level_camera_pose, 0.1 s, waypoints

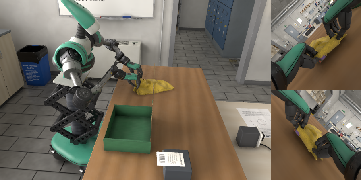R 7 757 1394, 32 94 9, 89 -34 31, 0, tips 19 44 123, 21 60 127, 3 57 126, -12 48 121, -27 51 109. L 25 756 1519, 32 94 -14, -82 35 45, 0, tips 15 -48 120, 23 -59 126, 3 -57 125, -12 -50 121, -28 -52 109. Base. Camera 1597, 0 49 87, 100 -1 0
R502689598532594509589466531000t500500500i500500500m500500500r500500500l500500500 L506689630532594486418535545000t500500500i500500500m500500500r500500500l500500500 B500500500

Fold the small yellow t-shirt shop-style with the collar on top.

R499690599532594509589467530000t499515493i499482494m502492496r500501500 L504690630532594485418535545000t506471481i496525488m502512494r500499500
